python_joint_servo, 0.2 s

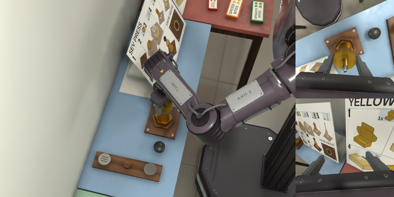R joints -12 84 -23 79 -21 39 -114, 462 -483 208, 54 54 -65, 52 -82 -25, 110. L joints 55 33 -81 86 -76 -28 109, 443 134 120, 0 0 -100, 47 88 0, 57. Torso joints 915. Camera 329 955 1500, 11 -52 -85, -97 -22 1
right.servo_j([-0.211, 1.462, -0.396, 1.376, -0.358, 0.682, -1.985])
right.gripper.move(0.110)
left.servo_j([0.956, 0.575, -1.409, 1.494, -1.323, -0.487, 1.896])
left.gripper.move(0.057)
torso.move(0.915)

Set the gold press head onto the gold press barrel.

right.servo_j([-0.212, 1.463, -0.396, 1.377, -0.357, 0.681, -1.984])
left.servo_j([0.956, 0.579, -1.413, 1.499, -1.318, -0.490, 1.879])
left.gripper.move(0.051)
